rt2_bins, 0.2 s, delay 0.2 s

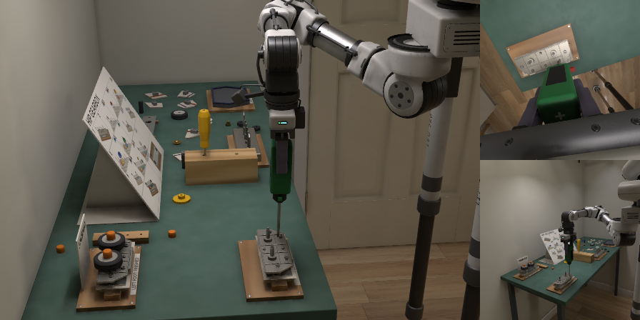R 542 117 226, -1 -1 -100, -10 -100 1, 42. Base. Camera 713 1332 781, -7 -91 -41, -100 8 -1

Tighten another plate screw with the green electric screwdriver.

0 128 128 137 127 129 132 181 128 128 128
